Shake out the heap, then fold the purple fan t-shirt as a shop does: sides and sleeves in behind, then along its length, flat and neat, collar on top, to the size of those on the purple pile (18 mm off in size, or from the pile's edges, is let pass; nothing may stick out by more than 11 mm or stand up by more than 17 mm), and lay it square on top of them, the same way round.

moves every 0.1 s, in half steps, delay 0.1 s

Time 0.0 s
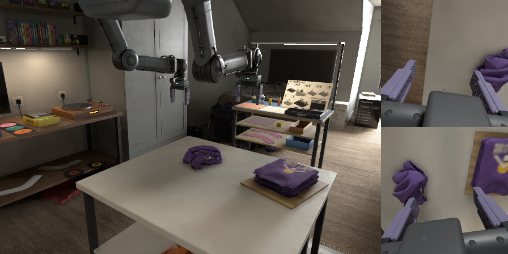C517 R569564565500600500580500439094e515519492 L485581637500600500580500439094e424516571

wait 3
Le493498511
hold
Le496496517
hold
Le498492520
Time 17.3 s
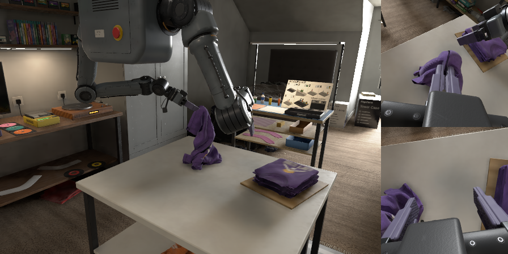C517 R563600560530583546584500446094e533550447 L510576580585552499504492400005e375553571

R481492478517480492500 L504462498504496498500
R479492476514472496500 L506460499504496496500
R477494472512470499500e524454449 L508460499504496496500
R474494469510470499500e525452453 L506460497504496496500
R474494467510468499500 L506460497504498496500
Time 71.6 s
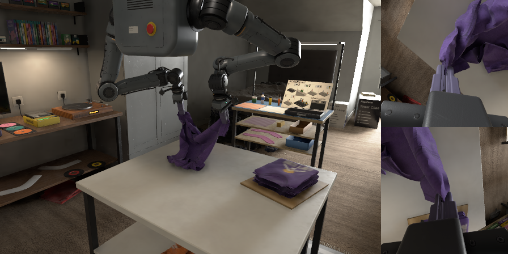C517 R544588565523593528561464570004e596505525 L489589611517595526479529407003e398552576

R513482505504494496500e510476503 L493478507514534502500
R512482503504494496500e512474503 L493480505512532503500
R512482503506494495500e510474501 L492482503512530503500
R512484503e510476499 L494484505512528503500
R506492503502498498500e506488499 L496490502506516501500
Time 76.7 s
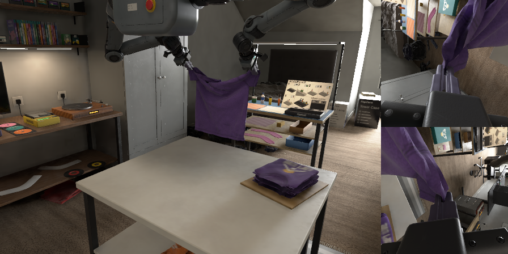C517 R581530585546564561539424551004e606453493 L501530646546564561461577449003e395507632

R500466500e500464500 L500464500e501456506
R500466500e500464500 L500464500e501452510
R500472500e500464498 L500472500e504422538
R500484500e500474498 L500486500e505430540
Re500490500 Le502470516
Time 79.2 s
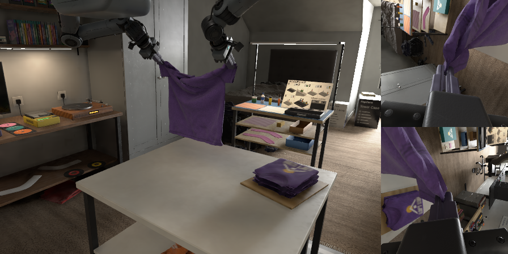C517 R541520534546564561539424551004e567442441 L462520595546564561461577449003e356488587

B468500500
B479500500
B490500500
hold
hold
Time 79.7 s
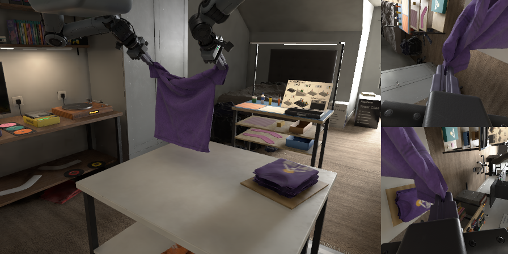C517 R532520521546564561539424551004e557442429 L452520582546564561461577449003e347488575

hold
hold
R500500500 L500500500
hold
hold
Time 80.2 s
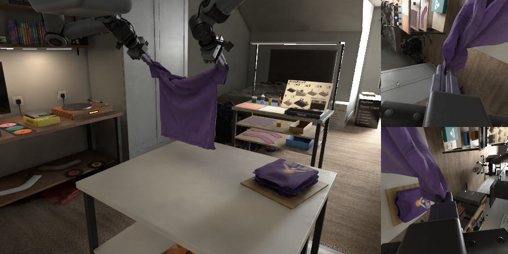C517 R532520522546564561539424551004e558442429 L452520582546564561461577449003e347488575

hold
hold
hold
hold
hold
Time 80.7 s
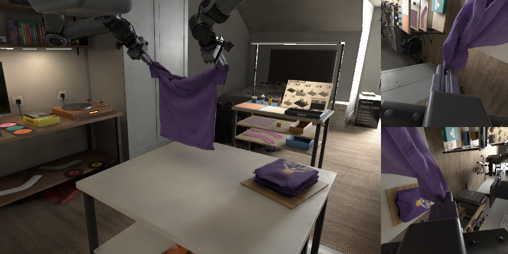C517 R532520522546564561539424551004e558442429 L452521582546564561461577449003e347488575

hold
hold
hold
hold
hold
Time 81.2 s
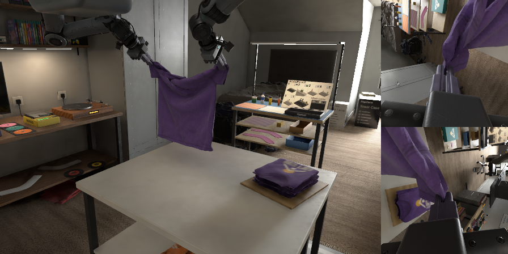C517 R532520522546564561539424551004e558442429 L452520582546564561461577449003e347488575

hold
hold
hold
hold
hold
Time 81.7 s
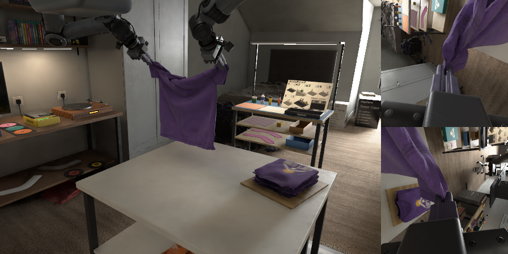C517 R532520522546564561539424551004e558442429 L452520582546564561461577449003e347488575

hold
hold
hold
hold
hold
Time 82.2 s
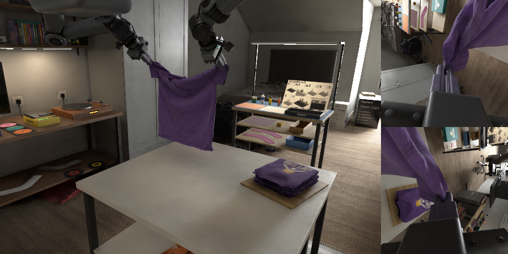C517 R532520522546564561539424551004e558442429 L452520582546564561461577449003e347488575

hold
hold
hold
hold
hold
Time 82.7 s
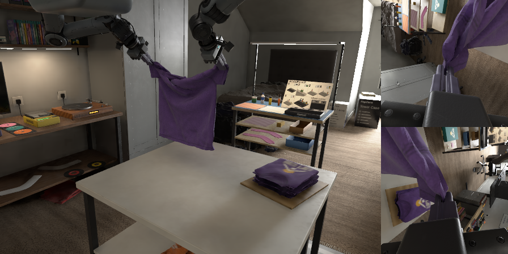C517 R532520522546564561539424551004e558442429 L452520582546564561461577449003e347488575

hold
hold
hold
hold
hold
hold
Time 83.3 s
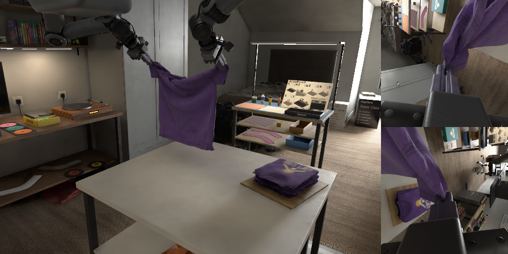C517 R532520522546564561539424551004e558442429 L452520582546564561461577449003e347488575

hold
hold
R510500499 L495498511
R522498498e496502468 L492496519
R528496497e493508457 L489496523
R528498495e494506462 L489500523e481448524
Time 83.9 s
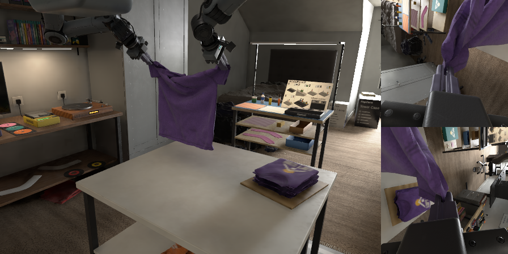C517 R534520521546564561539424551004e557442426 L451520585546564561461577449003e346485577

R522500498 L491500523e482452520
R516502502 L496500517e487464514
R508518503e500512496 L503516508e492458517
R505532506e498526502 L504532504e499448522
R501540506e499530506 L502540504e507452523
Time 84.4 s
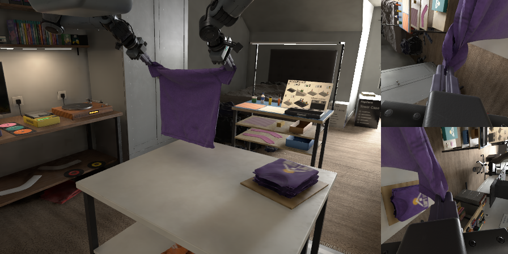C517 R540522521546565561539424551004e556443420 L450522589546564561461577449003e342473582

R501540506e499530508 L504540504e517464522
R500540504e499530510 L504540504e522478518
R502540504 L504540504e526488515
R503540506 L504540502e530494513
R501540506 L504540504e527500509
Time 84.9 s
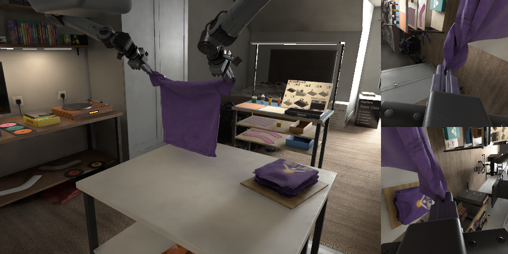C517 R540533522546565561539424551004e556451423 L451533590546564561461577449003e347465588

R501540506 L504542504e529506507
R500534504 L504534502e525506505
R500518502 L502516502
R500498500 L500498500
R500478498 L498478498
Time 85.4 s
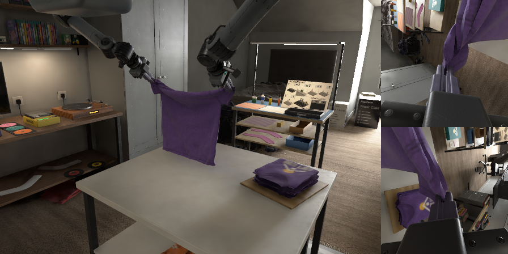C517 R540543524546564561539423551004e556455429 L452542591546564561461577449003e353466589

R500464496 L498464496
R500460496 L496460496
R500460496 L498460496
R500458496 L498460498
R498460496 L498460498
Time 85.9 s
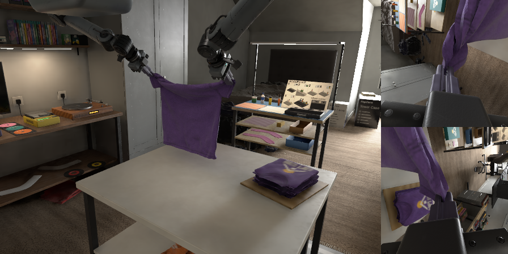C517 R540534523546564561539423551004e556452423 L451534590546564561461577449003e348465588

R498460496 L496460498e476516485
R500460496 L498460496e484524484
R500460496 L500460496500500500500e496540480
R500464498 L496464498e503552477
R500480498 L494480503
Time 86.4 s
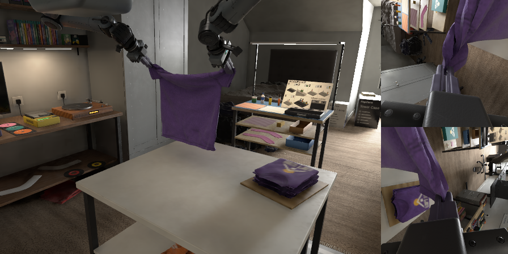C517 R539523521546564561539423551004e555447418 L451523589547564561461577449003e343471583

R500498500 L498500502
R500518504 L504518502
R502534504 L506534501
R500540504 L502538504e500458518
R501540506 L503538506e505480509
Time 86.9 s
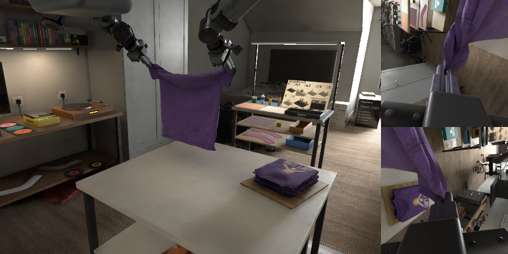C517 R540524522546565561539424551004e555448418 L451524589546564561461577449003e343470584

R502540504 L502540504
R502538504e497528512 L503538506
R502540504 L502540504
R500540504 L502540504
R503538506 L504540504
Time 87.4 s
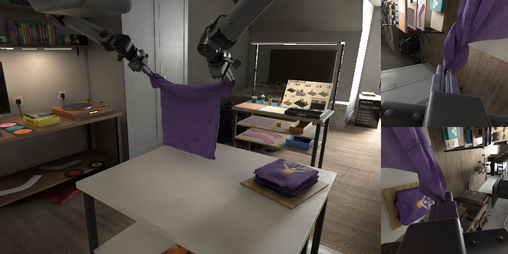C517 R540536523546565561539424551004e555454423 L451536590546564561461577449003e348466587

R502536504 L504534504
R500520502 L502518502
R500500500 L500500500
R500480498 L498480498
R500466496 L498466498
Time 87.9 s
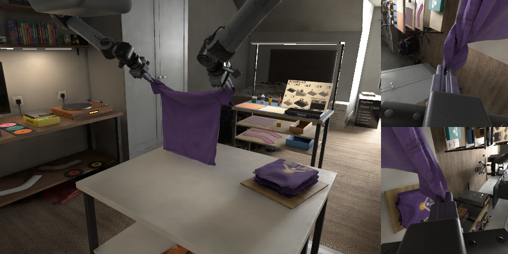C517 R540542523546564561539423551004e555458426 L452542591547564561461577449003e352468588

R498460496 L496462498
R500460496 L498462496
R500462496 L498462498
R500462496 L498462498
R500460498 L496462498
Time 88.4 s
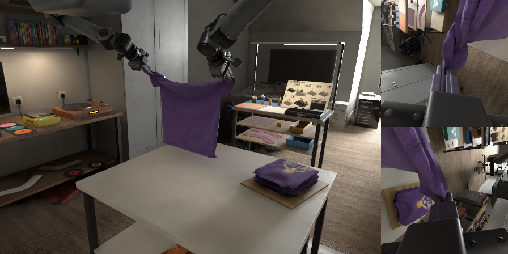C517 R540532522546564561539424551004e555453420 L451532590547564561461577449003e346467586

R500462498 L498460496
R498462496e501480494 L498460498e490532481
R498462496 L498462498e501550478
R502472498 L496472500e506548479
R500488498 L496490500e505526487
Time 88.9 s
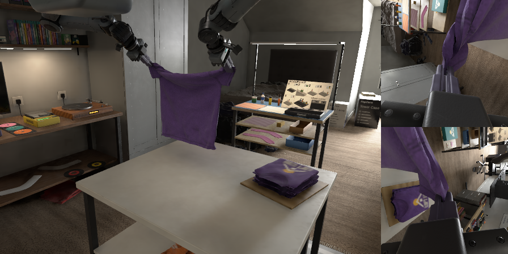C517 R539522521546564561539423551004e555448417 L450521589547564561461577449003e342474581

R498508498 L500506500e498488504
R500524498 L500526498e492456517
R500534496 L496534498e493444523
R500536496 L492534501e500454520
R499536494 L492534501
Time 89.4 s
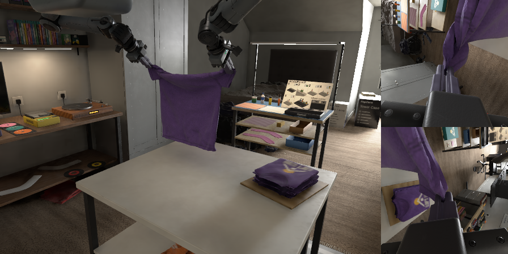C517 R539525520546565561539424551004e555450417 L450525588546564561461576449003e341470583

R497544494 L494544499
R495556493 L496556496e536500514
R497546492 L496544496e527508507
L496518498
L500500502
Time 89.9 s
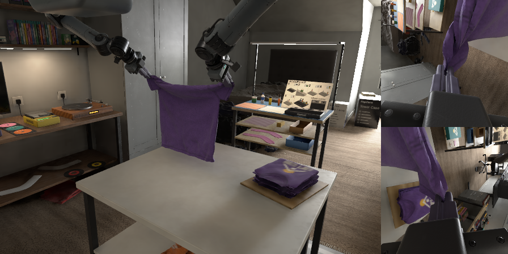C517 R538537518546565561539424551004e555456420 L448538587546564561461577449003e347467587

hold
hold
hold
hold
R502500502 L502498502
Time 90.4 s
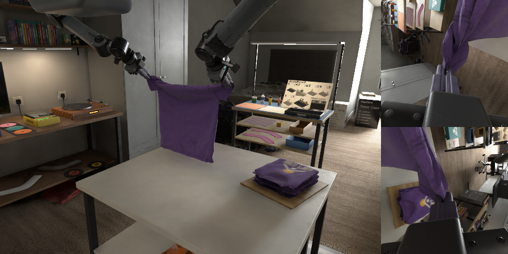C517 R538537519546564561539424551004e555456420 L448538588547564561461577449003e347467587

R502500504
hold
hold
hold
hold
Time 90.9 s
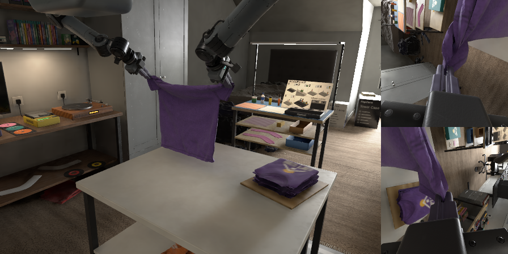C517 R539538519546564561539424551004e555456421 L448537588547564561461577449003e347467587

hold
hold
hold
hold
R500498500
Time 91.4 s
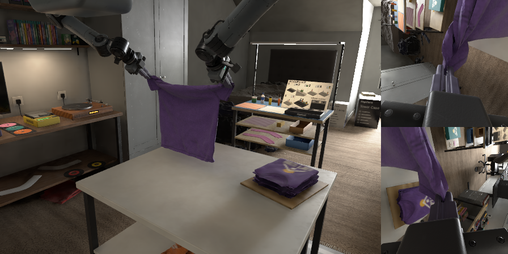C517 R539537519546564561539424551004e555456421 L448537588547564561461577449003e347467587

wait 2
R500500500 B496500500
B489500500
B479500500
B470500500
B462500500
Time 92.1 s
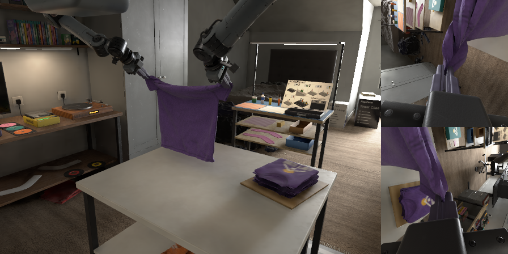C517 R536537515546564561539424551004e552456417 L445537584547564561461577449003e344467583

B454500500
B448500500
B443500500
B438500500
B434500500
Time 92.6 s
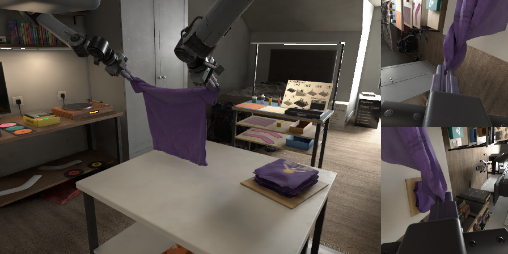C517 R520537495546564561539424551004e536456396 L429537563547564561461577449003e329467562

B432500500
B432500500
B432500500
B434500500
B436500500
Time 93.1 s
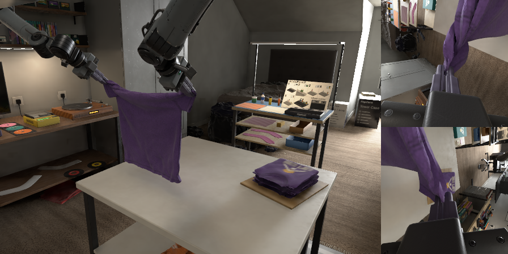C517 R497537465546564561539424551004e513456366 L407537534547564561461577449003e306467533

B440500500
B445500500
B451500500
B458500500
B466500500
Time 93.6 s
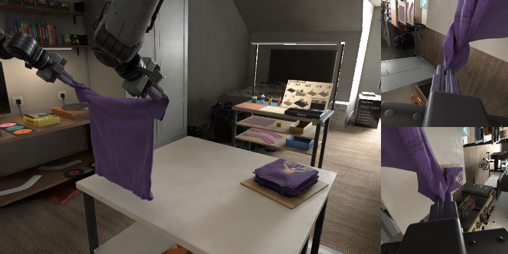C517 R478538439546565561539424551004e494456341 L387538508546564561461577449003e287467507

B475500500
B483500500
B492500500
hold
hold
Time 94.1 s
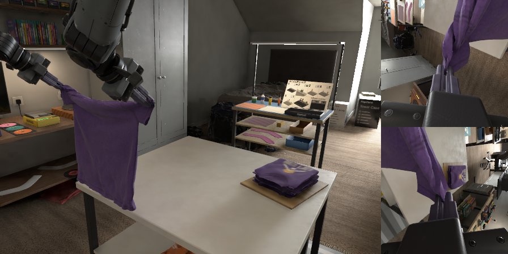C517 R470538429546565561539424551004e486456331 L380538498546564561461577449003e279467497

hold
hold
hold
L500500500
R500500500
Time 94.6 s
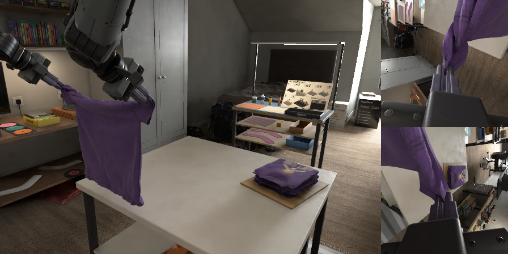C517 R471537429546564561539424551004e487456331 L380537498547564561461577449003e279467497

hold
R500506500 L500504502
R500514500e500514500 L500514500e498514500
R500522500e500526498 L500524500e498526500
R500530500e500534496 L500532500e498534500
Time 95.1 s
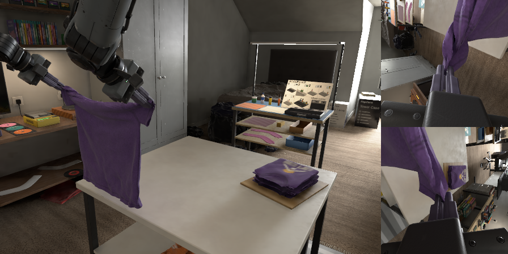C517 R470539429546564561539424551004e487457331 L380539498547564561461577449003e279468497

R502538502e500540500 L500538502e500540500
R502548500e500546502 L500546500e502544500
R500554500e499548506 L500554500e508546501
R500548500e501544506 L500550502e506542501
R500542500e500542500 L500542502e500540500
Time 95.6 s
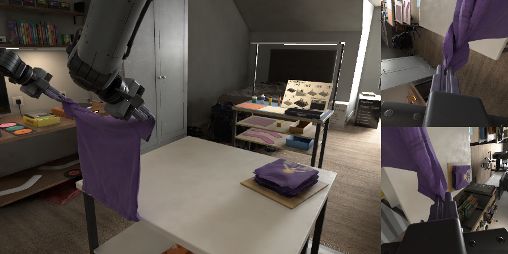C517 R471551429546564561539424551004e487469332 L380551498547564561461577449003e280480497

R500538500e500540498 L500538500e498540500
R500540500e500542498 L500540500e500540500
R500542500e500542500 L500542502e502540500
R500540500e500538500 L500540500e500538500
R500536500e500538500 L500536500e500538500
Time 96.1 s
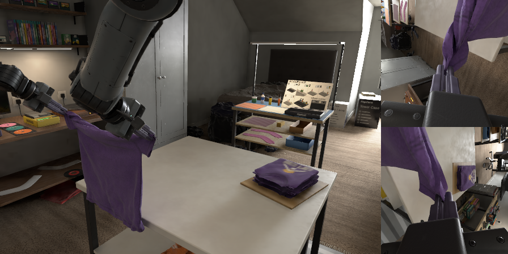C517 R470563429546565561539424551004e487480332 L380563498547564561461577449003e280491497

R502536500e500538498 L500534502e500538500
R502536500e500536500 L500536500e500536500
R500536500e500536500 L500536500e500536502
R500538502e500540500 L500540502e500540500
R500538500e500540500 L500538502e500540500
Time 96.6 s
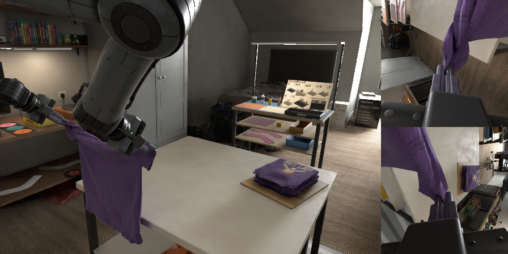C517 R470573429546564561539424551004e487491332 L380573498547564561461577449003e280502497

R500538500e500538500 L500538500e500538500
R500540502e500540500 L500540500e502538502
R500540500e500540500 L500540500e500540500
R500538500e500538498 L500538500e500540500
R502538500e500538498 L500538500e500538500
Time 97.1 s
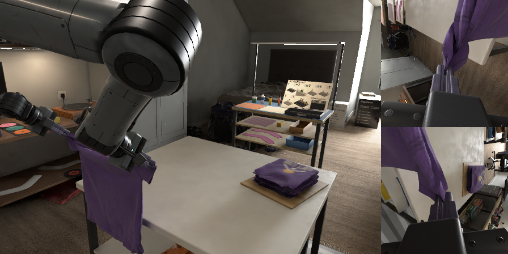C517 R470584429546564561539424551004e487502332 L380584498547564561461577449003e280513497

R500538500e500538500 L500538502e500538500
R500538500e500538500 L500538502e500538500
R500538500e500538500 L500538500e500538500
R500536500e500538498 L500536500e500536500
R500528502e500534496 L500530500e496534500
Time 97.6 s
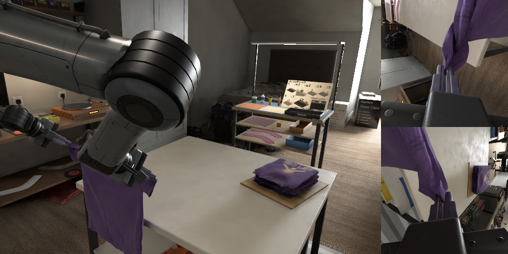C517 R470595429546565561539424551004e487512332 L380595498547564561461577449003e280524497

R502520500e501526494 L500520502e494528501
R502512500e500514496 L500510502e496516500
hold
hold
L502502500
